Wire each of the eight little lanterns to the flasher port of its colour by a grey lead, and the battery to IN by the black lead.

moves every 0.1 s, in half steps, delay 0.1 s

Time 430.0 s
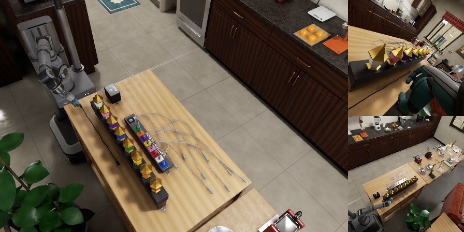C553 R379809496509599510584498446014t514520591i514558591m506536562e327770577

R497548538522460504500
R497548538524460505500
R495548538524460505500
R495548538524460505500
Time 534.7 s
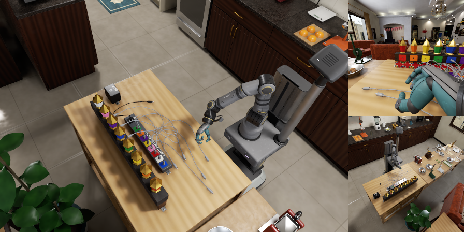C553 R564831450524570433408494461014t514521590i515558592m505537563e635750492

R521592497515490483500e437518415
R516596490509494491500e427528408
R512592488504498496500e429536414
R508576488
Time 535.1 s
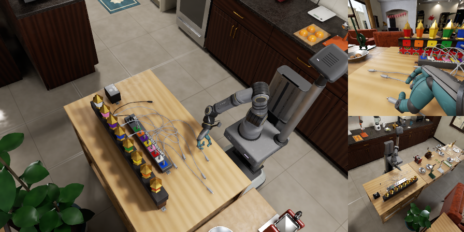C553 R568844450534573440410506456014t514521590i515558592m505537563e626753480

R504556491
R503532495
R501514498
hold
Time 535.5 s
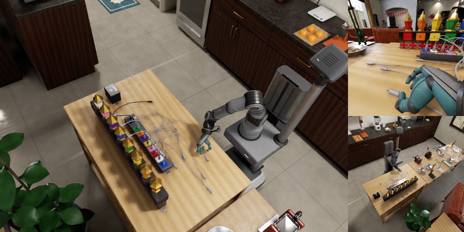C553 R570856449535573441410507457014t514521590i515558592m505537563e617758471

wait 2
R502508492
R508518484i500499500
R513532473t500501500
R515538470
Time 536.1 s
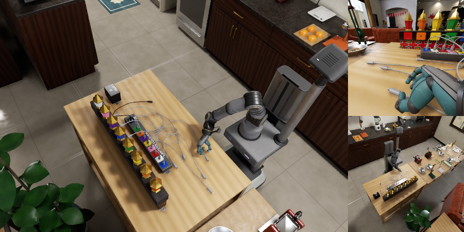C553 R570857448534573441410507457014t514521590i515558592m505537563e616758470

R512538477
R506532487
R502520496
hold
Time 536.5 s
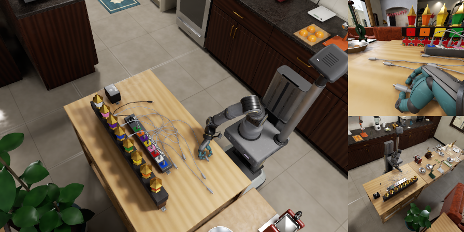C553 R572863444535573441410507457013t514522590i515557592m505537562e613762466

hold
R500504500i499501501
Rt500502500i499498501
Rt501504500i500496501
